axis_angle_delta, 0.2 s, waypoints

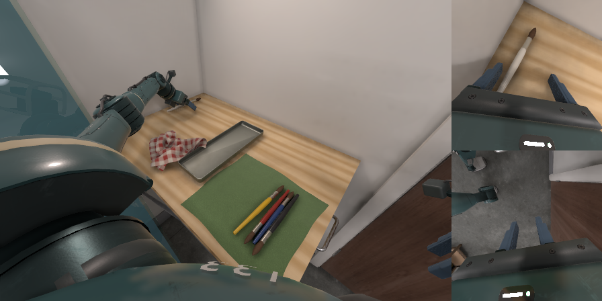R 427 -196 876, 0 -1 -100, 100 -2 0, 36. L 593 689 841, 66 9 -75, 13 -99 0, 95. Base. Head 38 42. Camera 95 52 1249, 59 46 -67, 62 -79 0

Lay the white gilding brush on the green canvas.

right position: 0.0 0.0 0.0
left position: 0.0 0.0 -0.4
base: 0.0 0.0 0.0
